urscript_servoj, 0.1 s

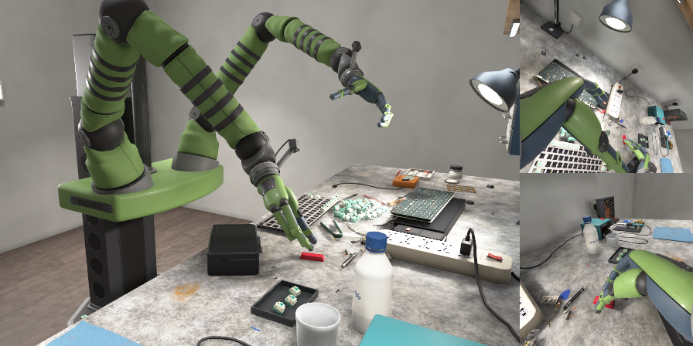R joints 9 37 13 114 62 -54 -1, 722 -289 36, 58 15 -80, 29 -96 3, 11, tips 16 21 147, 15 63 144, 6 32 81. L joints -4 26 6 96 32 24 27, 710 33 280, 3 -91 -42, -87 -23 43, 118, tips 15 27 141, 23 -110 144, 6 -110 144. Torso joints 336. Camera 1005 -985 345, -48 85 -22, 87 50 1
servoj([0.1643, 0.6523, 0.2314, 1.9843, 1.0759, -0.9367, -0.0228]) # right
rq_move(231) # right
set_thumb([0.016, 0.021, 0.147]) # right
set_index([0.015, 0.063, 0.144]) # right
set_middle([0.006, 0.032, 0.081]) # right
servoj([-0.0757, 0.4488, 0.1071, 1.6674, 0.5568, 0.4199, 0.4635]) # left
rq_move(0) # left
set_thumb([0.015, 0.027, 0.141]) # left
set_index([0.023, -0.110, 0.144]) # left
set_middle([0.006, -0.110, 0.144]) # left
set_torso([0.336])

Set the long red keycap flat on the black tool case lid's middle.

servoj([0.1665, 0.6612, 0.2284, 1.9813, 1.0724, -0.9409, -0.0142]) # right
rq_move(233) # right
set_thumb([0.015, 0.019, 0.146]) # right
set_middle([0.006, 0.033, 0.082]) # right
